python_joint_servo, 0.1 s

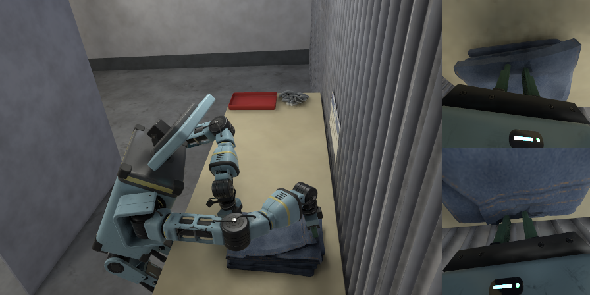R joints 121 22 -91 57 83 -80 40, 706 -204 98, 22 -2 -98, 8 100 0, 25. L joints 141 -9 -107 98 97 -64 68, 393 -143 95, 17 -12 -98, 59 80 1, 25. Torso joints 365. Base. Camera 396 -1110 1127, -2 84 -54, 99 -4 -10
right.servo_j([2.112, 0.386, -1.585, 0.991, 1.443, -1.405, 0.697])
right.gripper.move(0.025)
left.servo_j([2.459, -0.156, -1.867, 1.703, 1.690, -1.112, 1.192])
left.gripper.move(0.025)
torso.move(0.365)
base.move(0.000, 0.000, 0.000)

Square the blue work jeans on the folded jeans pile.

right.servo_j([2.109, 0.386, -1.585, 0.989, 1.442, -1.402, 0.695])
left.servo_j([2.455, -0.158, -1.870, 1.698, 1.687, -1.110, 1.190])
